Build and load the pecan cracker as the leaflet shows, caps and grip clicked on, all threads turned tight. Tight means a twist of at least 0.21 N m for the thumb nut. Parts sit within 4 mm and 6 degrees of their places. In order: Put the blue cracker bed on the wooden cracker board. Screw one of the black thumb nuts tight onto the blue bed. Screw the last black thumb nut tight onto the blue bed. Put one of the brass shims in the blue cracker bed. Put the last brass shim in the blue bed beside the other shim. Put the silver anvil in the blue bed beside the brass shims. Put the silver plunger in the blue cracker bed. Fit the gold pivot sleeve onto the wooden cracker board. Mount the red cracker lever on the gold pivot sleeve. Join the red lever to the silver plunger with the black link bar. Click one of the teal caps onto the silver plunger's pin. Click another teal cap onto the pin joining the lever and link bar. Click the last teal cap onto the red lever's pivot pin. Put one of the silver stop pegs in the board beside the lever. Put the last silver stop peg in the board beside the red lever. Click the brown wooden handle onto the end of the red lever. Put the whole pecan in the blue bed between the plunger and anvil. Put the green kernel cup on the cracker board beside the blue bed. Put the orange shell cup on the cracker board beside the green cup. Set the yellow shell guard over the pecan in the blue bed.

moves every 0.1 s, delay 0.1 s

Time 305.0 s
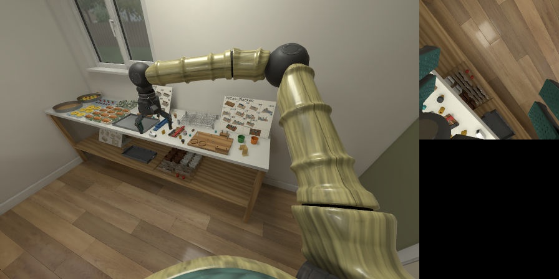C536 R435582387500600501405500469112e554514366

hold
R500498500
R500494500e500494500
R500488500e500488500
R500483499e500483500
R500478499e500480500
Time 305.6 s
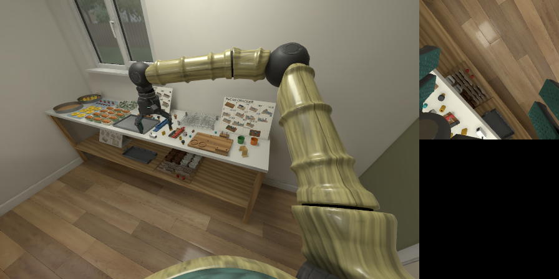C536 R435582387500600501405500469112e554513366

R500473500e500477499
R499476500e500478499
R499480499e499480500
R500481500e500480500
R500480500e500480500
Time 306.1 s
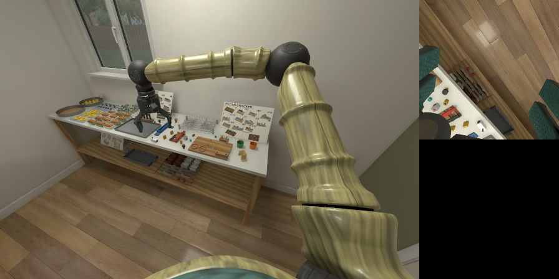C536 R435580387500600501405500469112e554513365

R500481500e500481500
R500482499e500482500
R499482499e500482500
R499480500e500481500
R500481500e500481501
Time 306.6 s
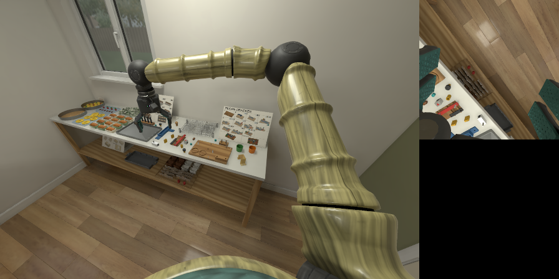C536 R435580387500600501405500469112e554514365

R500480500e500480500
R500480500e500480500
R500480499e500480500
R500481499e500480500
R500480500e500480500
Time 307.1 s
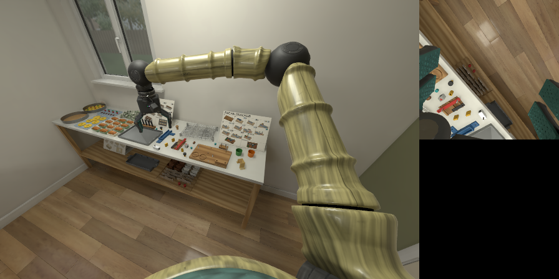C536 R435581387500600501405500469112e554514365

R500481500e500481500
R499484500e500482501
R499489500e500486502
Re500493501
hold
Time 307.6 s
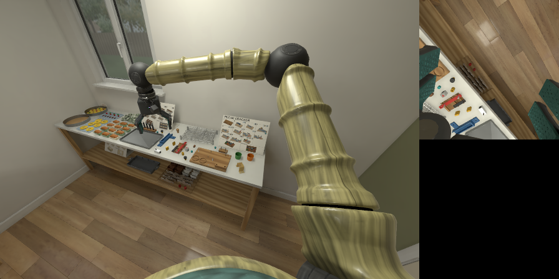C536 R435583387500600501405500469112e554514366

hold
hold
R500499499
hold
B502500501
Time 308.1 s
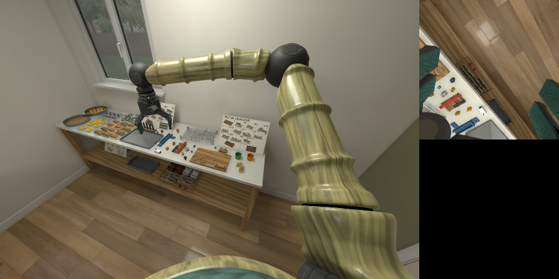C536 R435582387500600501405500469112e554514366

B506500504
B511500508
B516500512
B521500515
B526500518
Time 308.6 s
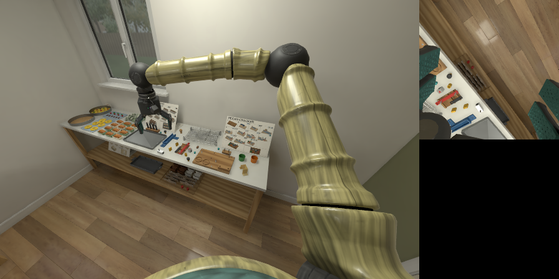C536 R435582387500600501405500469112e555514364

B530501521
R499500500 B534501524
B538501525
B542501528
B546501532
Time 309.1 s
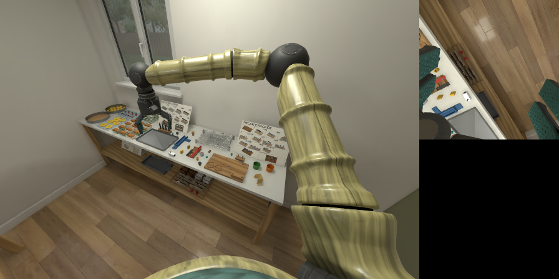C536 R435582387500600501405500469112e556514363

B550502534
R498501501 B553502537
B555502537
B558502539
B560502541
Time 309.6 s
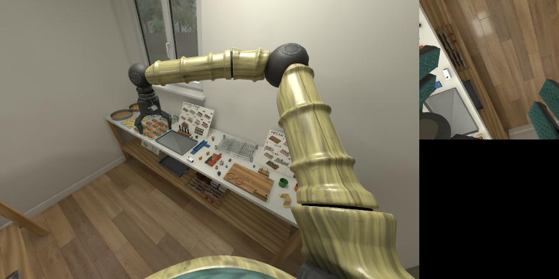C536 R435582387500600501405500469112e553514366

B561502542
R498500500 B563503543
B564503544
B565503543
B565503543
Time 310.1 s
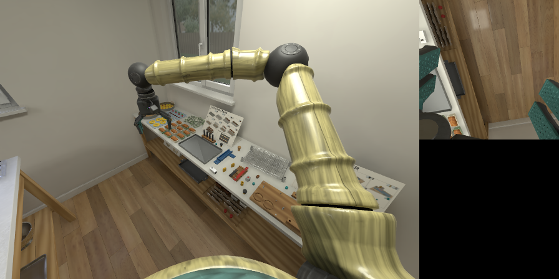C536 R435582387500600501405500469112e557514361

B564503544
B564503543
B564503542
B562503542
B560503541
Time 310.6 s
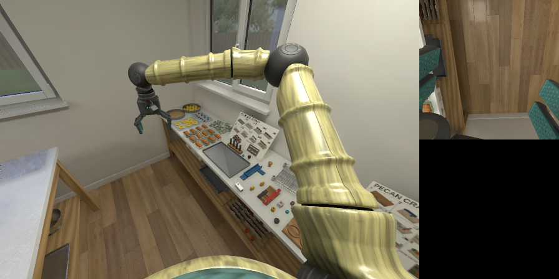C536 R435582387500600500405500469112e553514365

B558502539
B556502537
B554502537
B551502535
B547502532
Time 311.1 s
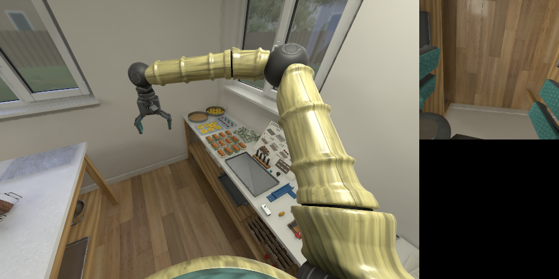C536 R435582387500600501405500469112e556514362

B544502529
R501499498 B540501526
R501499499 B536501523
B532501522
B527501519
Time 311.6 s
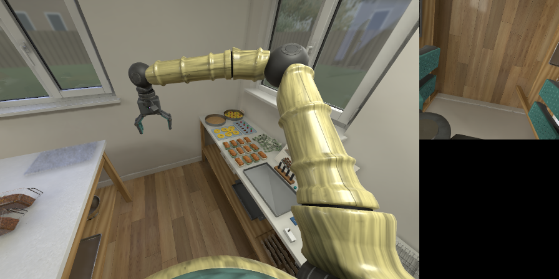C536 R435582387500600500405500469112e555514363

R500499499 B522501515
R501499498 B518501512
B514501509
B508501505
B503501502
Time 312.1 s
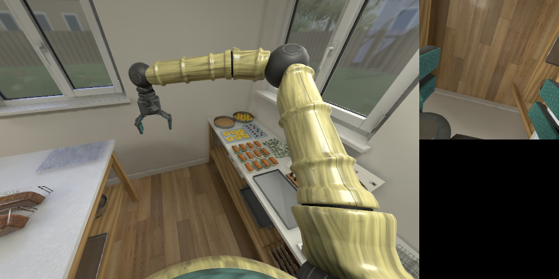C536 R435582387500600500405500469112e554514365

B501501499
B501501493
B501501485
B501501476
R502500500 B501500468
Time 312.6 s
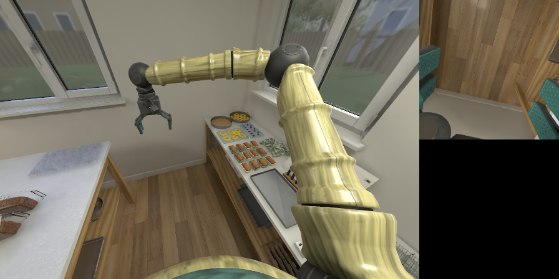C536 R435582387500600501405501469112e553514366

B502500461
R501498499 B503500454
R500500501 B503500447
B503500441
B504500436
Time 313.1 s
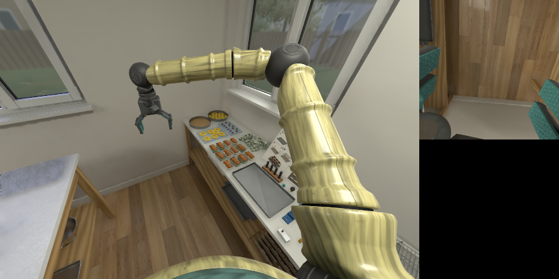C536 R436583387500600501405501469112e551514366

R502498499 B505500431
B505500427
B505500423
B505500421
B505500418
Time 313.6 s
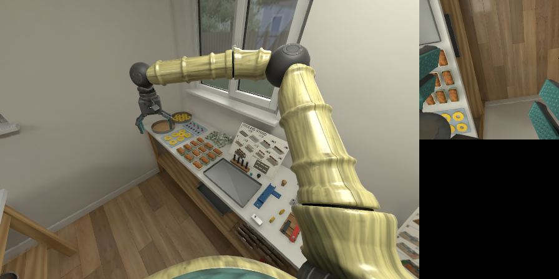C536 R436582387500600500405500469112e550514367

B505500417
B505500416
B505500416
R500500499 B506500417
B506500419
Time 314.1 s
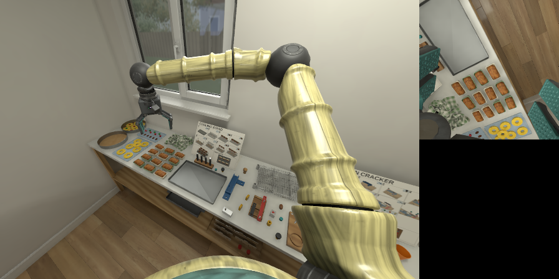C536 R436582387500600500405500469112e554514366

B505500420
B505500423
B505500428
B504500432
B504501437
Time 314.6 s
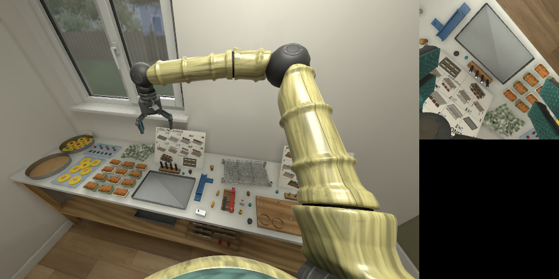C536 R436582387500600500405500469112e554514366

B504501443
R498500499 B504501448
B503501454
B503501461
R499499499 B502501470
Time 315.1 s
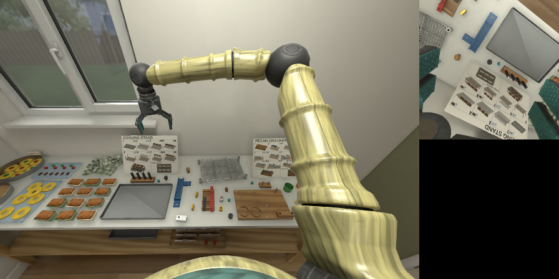C536 R436582387500600500405500469112e554514366

B502501477
B502501485
R497500499 B501501492
hold
hold
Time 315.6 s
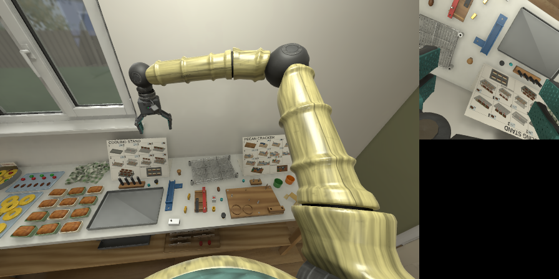C536 R435582387500600500405500469112e554514366

hold
hold
hold
R499511500500501500460 B500500500
R498524500500501500460
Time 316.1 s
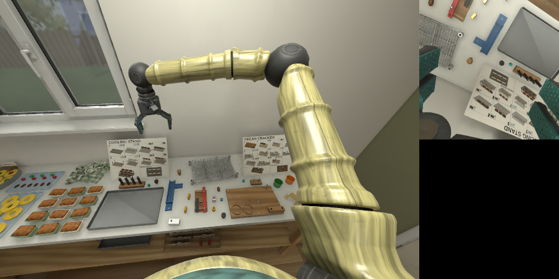C536 R435584387500600501405500470110e553514366

R498538501500502500460
R497547501500503500474
R497553501500503500500
R497554501500503500500
R497555501500503500500
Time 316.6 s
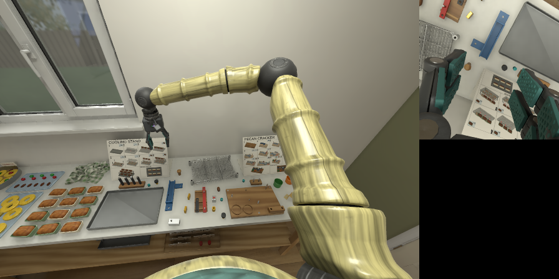C536 R434610388501600500403501474066e550525371

R497556501500503501500
R497555501500503501500
R497554501501503500500
R497554501501503500500
R498555501500503500500
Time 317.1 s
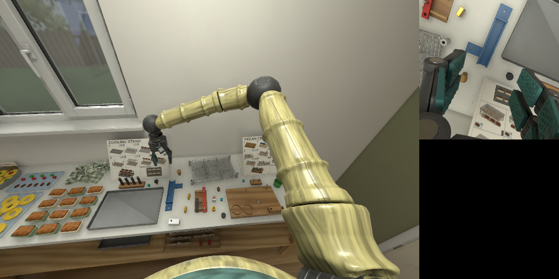C536 R432637389501600500402501479066e545537375

R498555501500503500500
R497555502500503501500
R497554501500503501500
R497554501501503500500
R497553501501503500500
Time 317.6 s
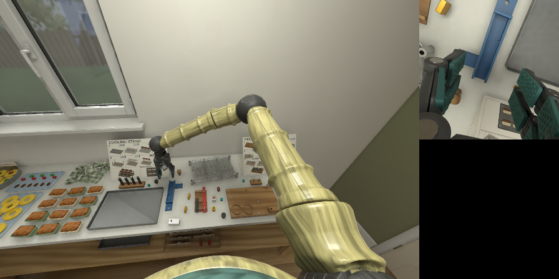C536 R431668389500600499401500485066e538554378

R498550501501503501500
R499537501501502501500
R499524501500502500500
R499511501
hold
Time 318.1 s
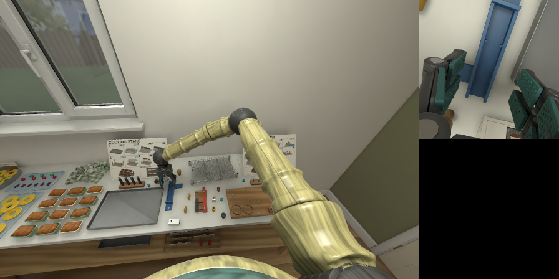C536 R429689390500600499401500489066e532568379

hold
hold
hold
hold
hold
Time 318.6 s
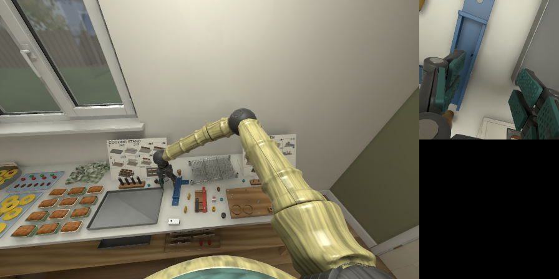C536 R430689390500600500401500489066e532568379

hold
R508500506
R517501513500501500500
R527501520500503500500e521497502
R531502523500503500500e523497502
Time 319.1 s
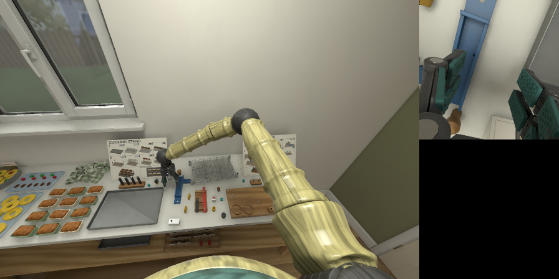C536 R436689395500600500400500491066e538568380

R527502521501502500500
R518502514
R509500506500501500500
hold
hold
